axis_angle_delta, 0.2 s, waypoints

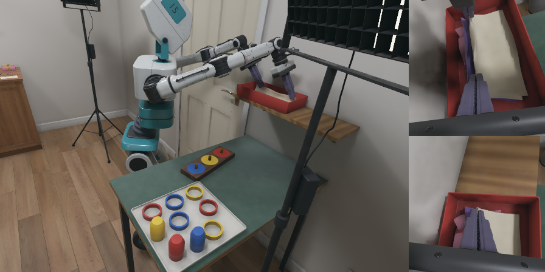R 717 -233 378, 44 -27 -86, -81 -54 -25, 2. L 610 -75 380, 50 -37 -78, -80 -55 -25, 2. Base. Camera 120 -1281 723, 14 87 -48, 99 -12 8

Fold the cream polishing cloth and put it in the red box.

right position: 1.0 0.6 -0.8; rotation: 0.51 -0.82 0.27 1.9; gripper: 0.2
left position: 0.9 0.7 -0.8; rotation: 0.53 -0.85 0.00 1.8; gripper: 0.0
base: 0.0 0.0 0.0
